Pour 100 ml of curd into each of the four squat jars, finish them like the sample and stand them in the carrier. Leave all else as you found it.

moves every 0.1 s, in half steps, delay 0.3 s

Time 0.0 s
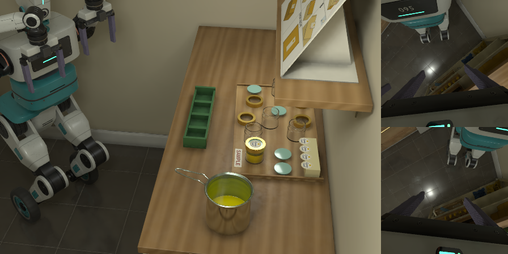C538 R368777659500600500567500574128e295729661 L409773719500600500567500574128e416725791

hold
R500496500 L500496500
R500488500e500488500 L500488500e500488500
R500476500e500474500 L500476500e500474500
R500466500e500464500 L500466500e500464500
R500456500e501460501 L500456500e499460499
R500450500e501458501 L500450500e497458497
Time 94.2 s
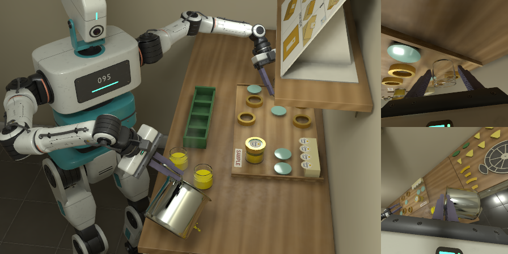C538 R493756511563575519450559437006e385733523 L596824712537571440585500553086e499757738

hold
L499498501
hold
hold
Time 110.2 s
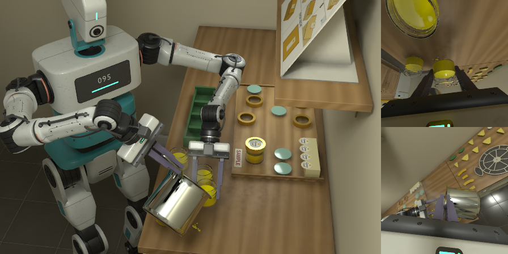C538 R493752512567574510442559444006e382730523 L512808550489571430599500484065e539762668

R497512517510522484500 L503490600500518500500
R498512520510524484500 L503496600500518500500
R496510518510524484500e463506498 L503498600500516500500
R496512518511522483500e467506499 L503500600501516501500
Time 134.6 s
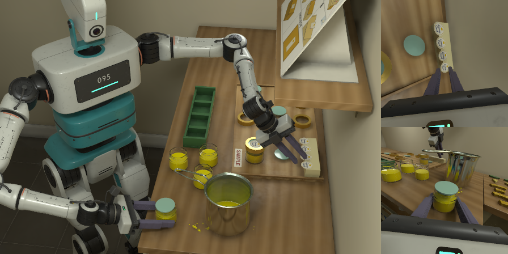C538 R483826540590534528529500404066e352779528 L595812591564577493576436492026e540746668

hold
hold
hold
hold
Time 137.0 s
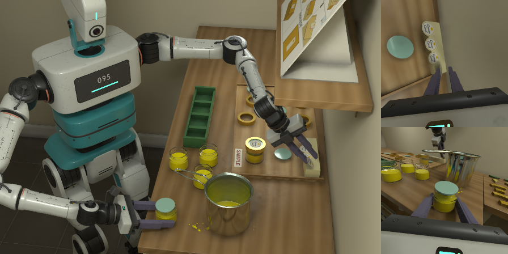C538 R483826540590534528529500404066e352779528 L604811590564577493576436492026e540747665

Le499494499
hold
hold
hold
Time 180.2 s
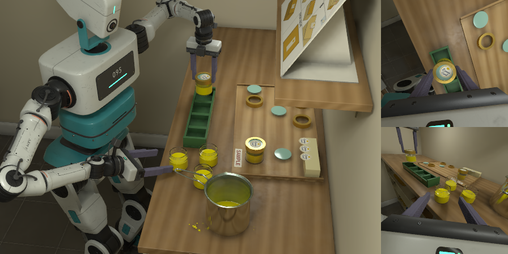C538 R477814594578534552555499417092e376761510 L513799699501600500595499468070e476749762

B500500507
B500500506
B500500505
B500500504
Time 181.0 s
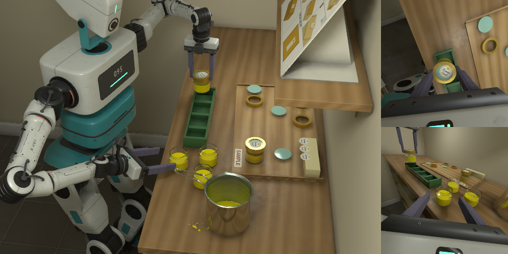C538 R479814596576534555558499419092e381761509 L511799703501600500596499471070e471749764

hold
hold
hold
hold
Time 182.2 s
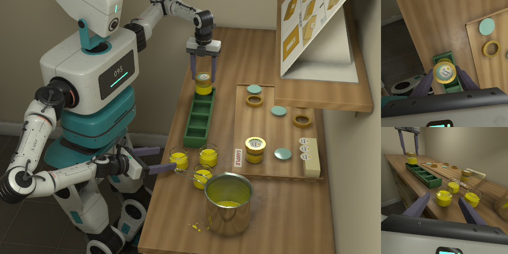C538 R479814596576534555558499419092e381761509 L514806705501600500596499472070e470749765

L499526499
L500526500
L500522500
L500512500
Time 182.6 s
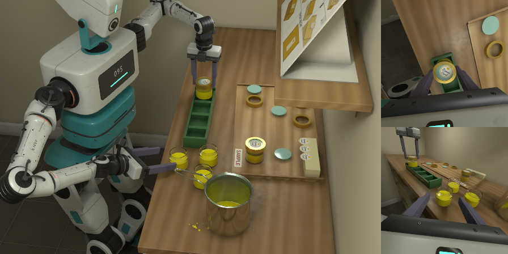C538 R479814596576534555558499419092e381761509 L514811705501600500596499471070e469748765

hold
hold
hold
L499500499500500500512
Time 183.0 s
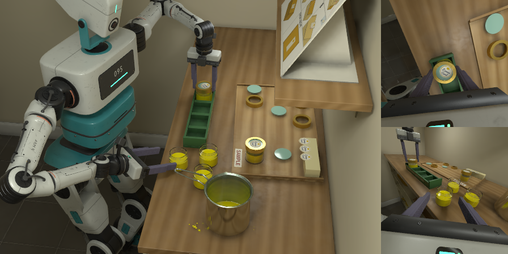C538 R479814596576534555558499419092e381761509 L514814705501600500596499472070e469748765

hold
hold
hold
hold
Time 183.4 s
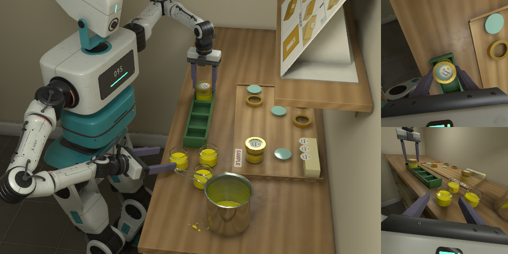C538 R479814596576534555558499419092e381761509 L514814705501600500596499471070e469748765

hold
hold
hold
hold
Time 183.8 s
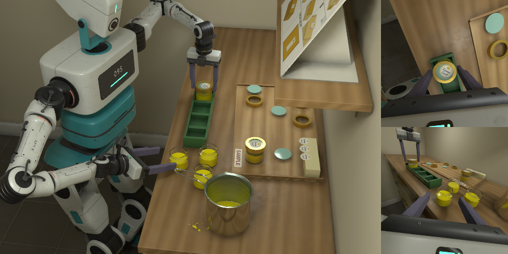C538 R479814596576534555558499419092e381761509 L514814705501600500596499471082e469748765

hold
L501482501
L506464503500500500494
L526458508500496500500
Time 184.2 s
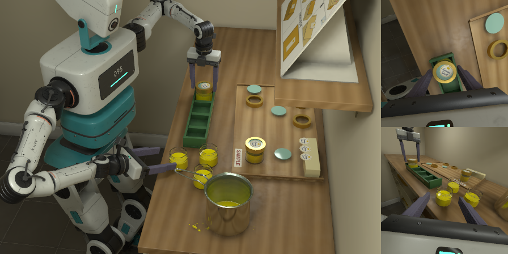C538 R479814596576534555558499419092e381761509 L514814705501600500596499471082e469748765

L553462515500490500500
L578476523500486500500
L594494527500484500500
L600506529500484500500
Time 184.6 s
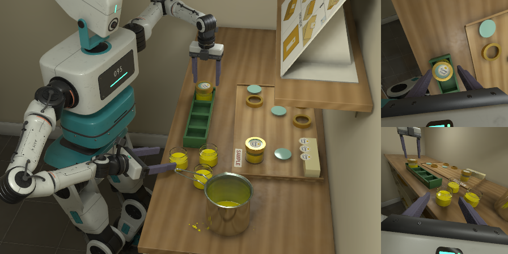C538 R479814596576534555558499419092e381761509 L520806707501600500597499475076e472748764

L600514529501484499500
L600520529501484499500
L598526531501484499500
L597530529501484499500
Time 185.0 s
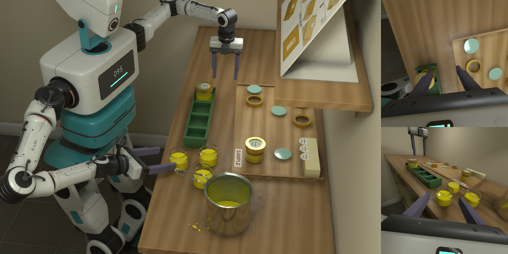C538 R479814596576534555558499419092e381761509 L541806713500600499599500487076e483747760

L592528528501484499500
L573522523503488497500
L550516515503492497500e528496477
L526508508
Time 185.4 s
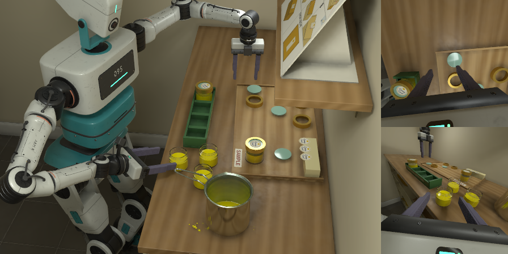C538 R479814596576534555558499419092e381761509 L564812720499600499600501501076e495748752

hold
hold
hold
hold
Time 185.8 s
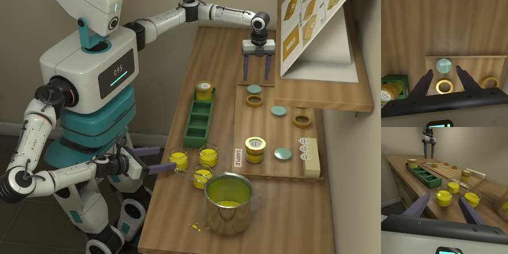C538 R479814596576534555558499419092e381761509 L569814721500600500600500503076e499747748

hold
hold
hold
hold
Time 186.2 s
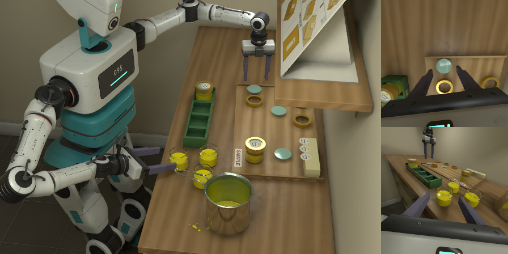C538 R479814596576534555558499419092e381761509 L569814721500600501600500503076e499747748

R506518503 L500516500
R514534508500498500500 L499534501
R523540514 L499548501
R529538519501498501500 L500550500
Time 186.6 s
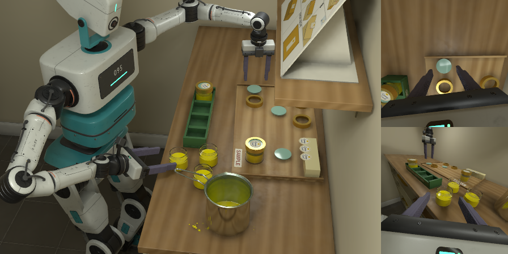C538 R480816596576534555558499419092e382762509 L569815721500600501600500503076e499748748

R533528523 L499542499
R534520525 L499530499500500500476
R530516524 L500516500
R526512519
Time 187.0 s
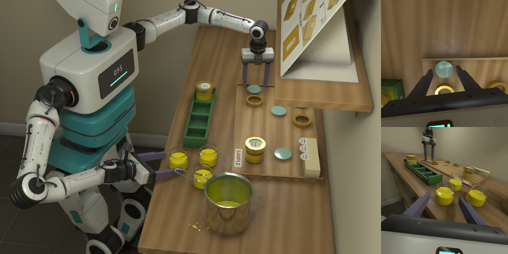C538 R486823601575534556560500420092e391770510 L568825721500600501600500503076e499749748

R516506512
R506502503
hold
R499500499500500500462
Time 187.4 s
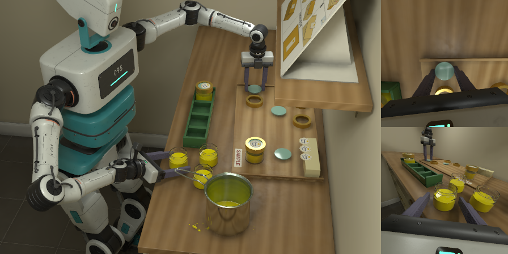C538 R492826605575534556560500420092e400772512 L568828721500600501600500503060e499750748

hold
hold
hold
hold
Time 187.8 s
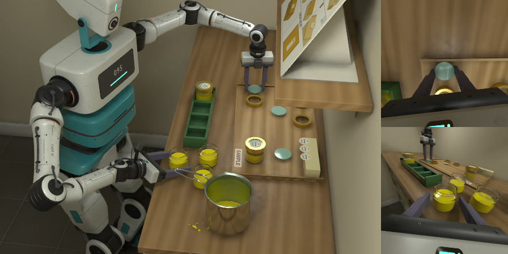C538 R492826605575534556560500420078e400772512 L568827721500600501600500503060e499750748

hold
hold
hold
hold
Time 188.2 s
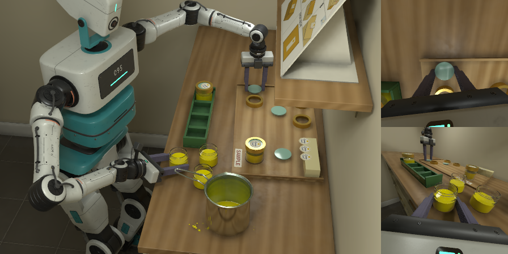C538 R492826605575534556560500420065e399772512 L568827721500600501600500503060e499750748

hold
L497484497
L491468489
L477460464500498500500
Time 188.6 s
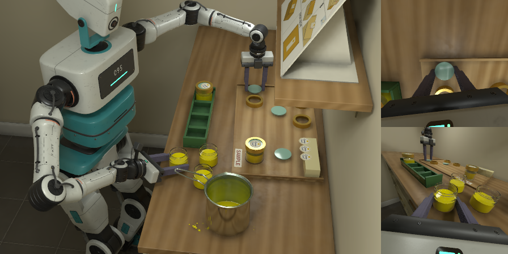C538 R492826605575534556560500420065e399772512 L568827721500600501600500503060e499750748

L459460438
L449468426500496500500
L445480419499496501500
L443488415499496501500
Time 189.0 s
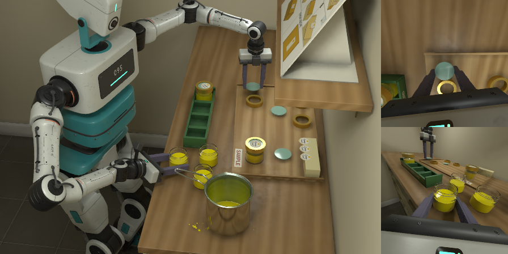C538 R492826605575534556560500420065e399772512 L563820713501600501600499504060e497748749

L443488415
Re501500499 L442488416499498501500e517492486
L443488418499496501500
L445486416499496501500
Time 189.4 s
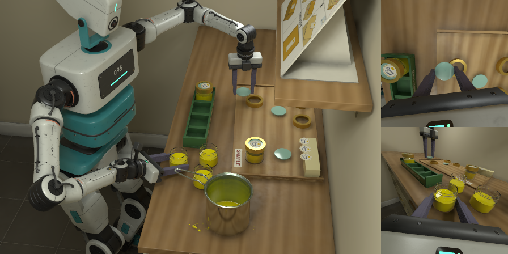C538 R492826605575534556560500420065e400772512 L549815693501600501600499507060e498748749

L445488416499496501500
L445488416499496501500
L442488416
L442486416499496501500e537492447
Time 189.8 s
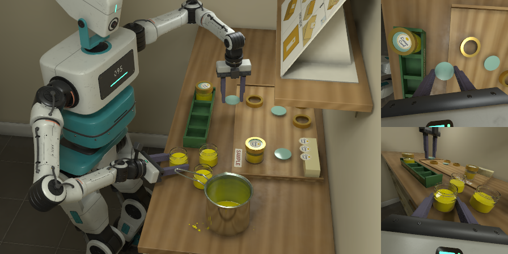C538 R492826605575534556560500420065e400773512 L538813676501600501600499510060e504747743

L445486416e539486443
L445488416499496501500
L445488416
L445486416500496500500
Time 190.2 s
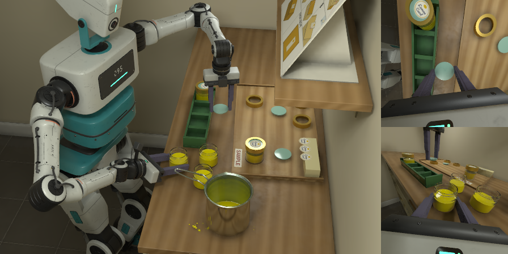C538 R492826605575534556560500420065e400773512 L526810658501600500599499512060e512746732

L443486418500496500500
L443488418499496501500e525488413
L445488416e520486411
L445488416499498501500e512484404
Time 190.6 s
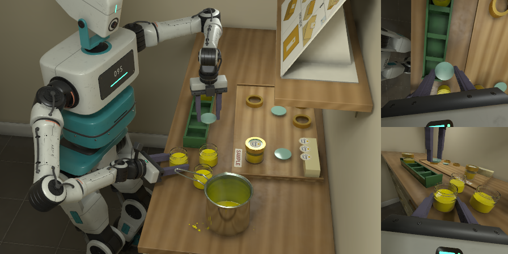C538 R492826605575534556560500420065e400773512 L513807639501600501599499515060e521744713

L445486416500496500500
L445486416499496499500
L443488418497496500500
L449494426
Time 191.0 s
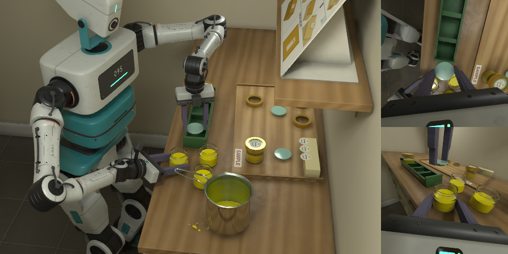C538 R492826605575534556560500420065e400773512 L501804621500600501598500518060e524741691

L459500438499498501500
L477516464
L491530489
L500522500
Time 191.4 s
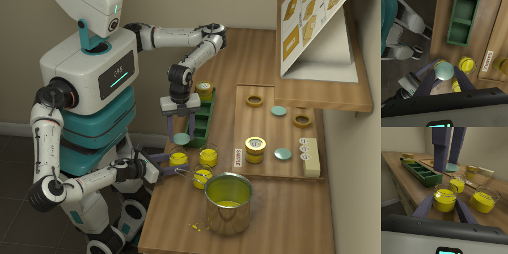C538 R492826605575534556560500420065e400773512 L490803604500600501598500520060e521739672

hold
hold
hold
hold
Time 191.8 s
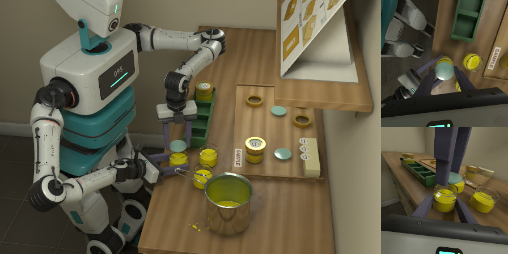C538 R491826605575534556560500420065e400773512 L489807603500600500598500520060e521742671

hold
hold
hold
L500512503
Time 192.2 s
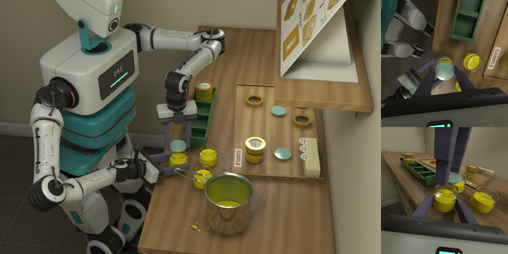C538 R491826605575534556560500420065e400773512 L489807603500600500598500520060e521742671

L500522503
L499524501
L500522500
L500518500
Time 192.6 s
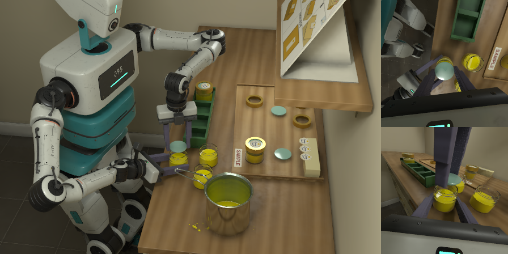C538 R491826605575534556560500420065e400773512 L489810603500600500598500520060e521743671

L500514500500500500516
L500508500
hold
L500502500
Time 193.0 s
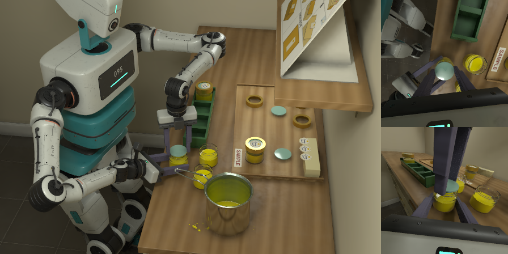C538 R491826605575534556560500420065e400773512 L489814603500600500598500520060e521745671

hold
hold
hold
hold
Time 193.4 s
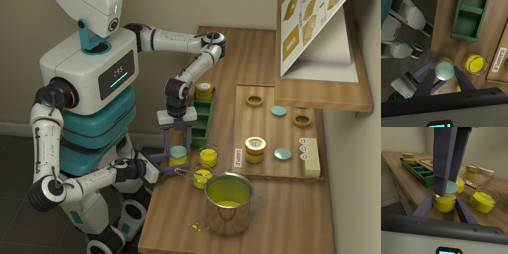C538 R491826605575534556560500420065e400773512 L489814603500600500598500520060e521746671

hold
hold
hold
hold
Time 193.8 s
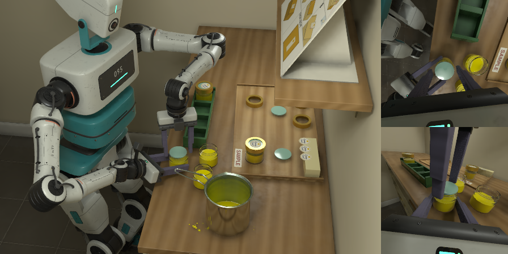C538 R491826605575534556560500420065e400773512 L489814603500600500598500520076e521746671

hold
L504484501499500499460e500484503
L516468501500500497460
L548464499501504490460
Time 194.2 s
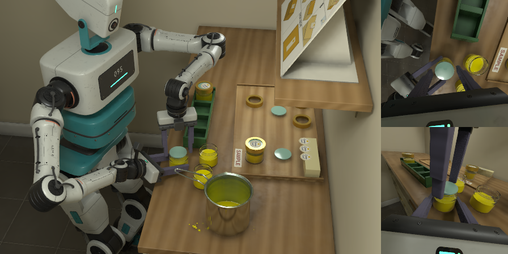C538 R491826605575534556560500420065e400773512 L489814603500600500598500520076e521746671

L582468499501508484500
L600476500501508482460
L606484500501508479500
L609488499501508479500
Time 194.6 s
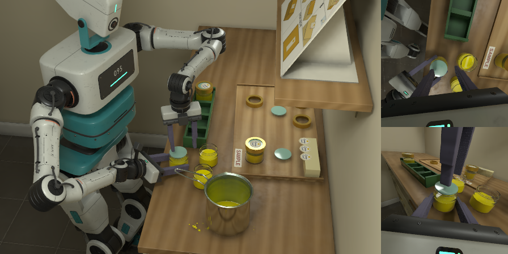C538 R492826605575534556560500420065e400772512 L499807603507600500598493517044e522740673

L609488499501508479500e500484514
L609488499501508479500e500484514
L607486498501508479500e500490511
L607486498500510477500e500490508
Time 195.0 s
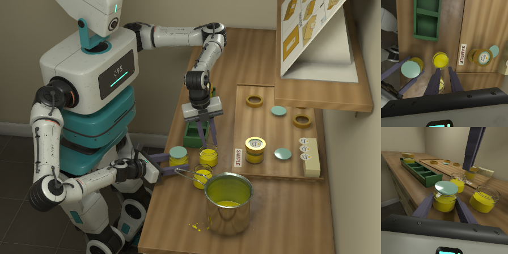C538 R492826605575534556560500420065e400773512 L526804603524597500597476510026e522737677

L607486498500510477500
L607486498501508479500
L606488497501508479500
L606490497501508479500
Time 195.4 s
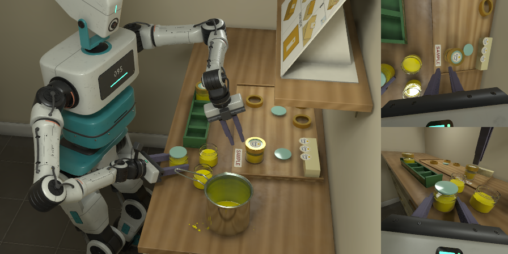C538 R491826605575534556560500420065e400773512 L547801603537593499593463504026e522736679

L606494497500508477500
L603508497498510479500e501510496
L598524497500510480500
L588542496500508483500
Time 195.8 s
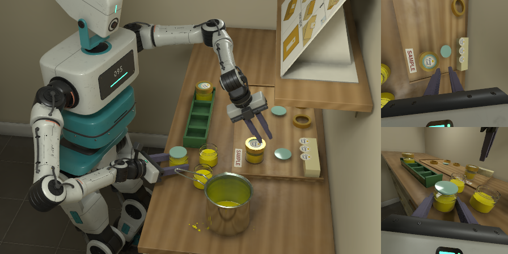C538 R491826605575534556560500420065e400773512 L571799602551586497586449498026e522737678

L573558496500506483500
L555550498498504487500
L535534498500504492500
L517518497
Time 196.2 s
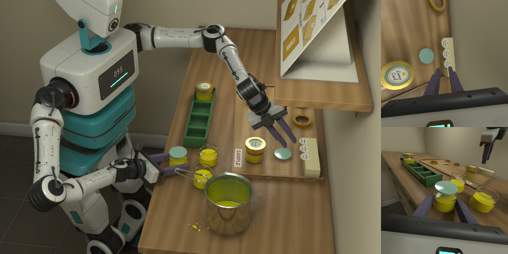C538 R491826605575534556560500420065e400773512 L591807602561579495579439493026e522743675

hold
hold
hold
hold
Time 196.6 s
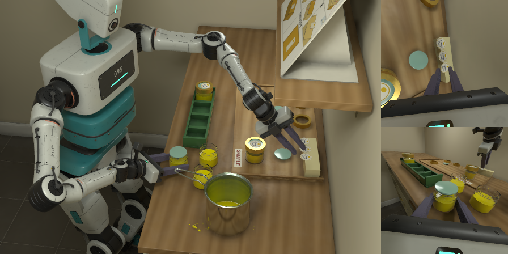C538 R491826605575534556560500420065e400773512 L596812602564577494576436491026e522747674

hold
hold
L507510498
L516520498
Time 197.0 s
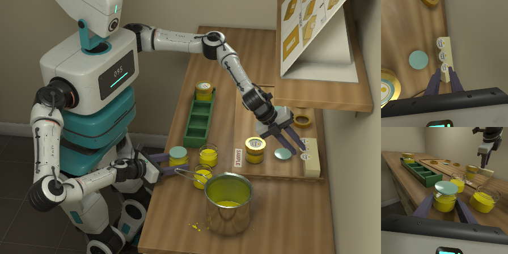C538 R491826605575534556560500420065e400773512 L596812602564576493576436492026e522747674

L520524497
L520524497
L517522497
L514514497
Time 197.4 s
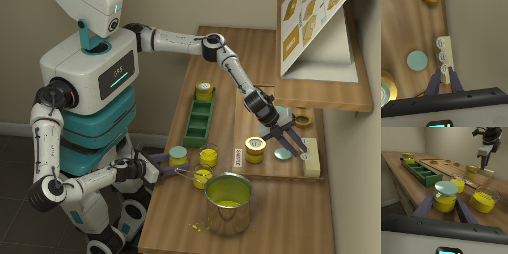C538 R491826605575534556560500420065e400773512 L599815601564577493576436492026e522749671

L507500498
L504486501
L506478500
L506480500
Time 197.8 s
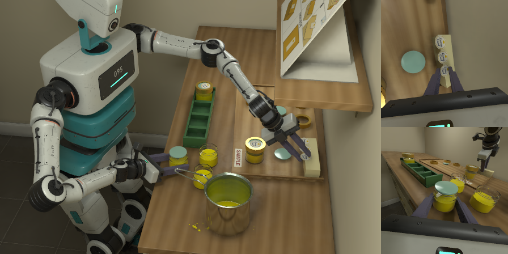C538 R491826605575534556560500420065e400773512 L601818601564577493576436492026e521752669

L507482498
L510482498
L513482498
L511484497
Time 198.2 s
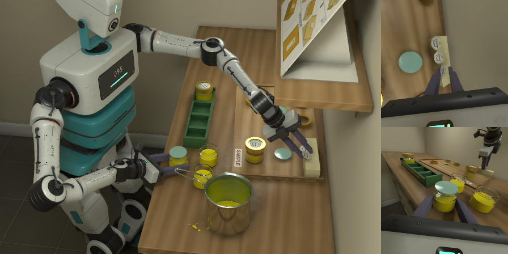C538 R491826605575534556560500420065e400773512 L603813601564577493576436492026e521750669

L507492498
hold
hold
L500500500500500500474
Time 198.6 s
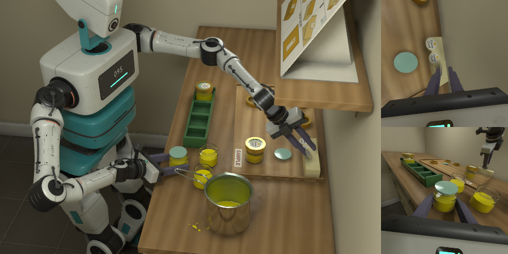C538 R491826605575534556560500420065e400773512 L605811601564577493576436492026e520749667

hold
hold
hold
hold
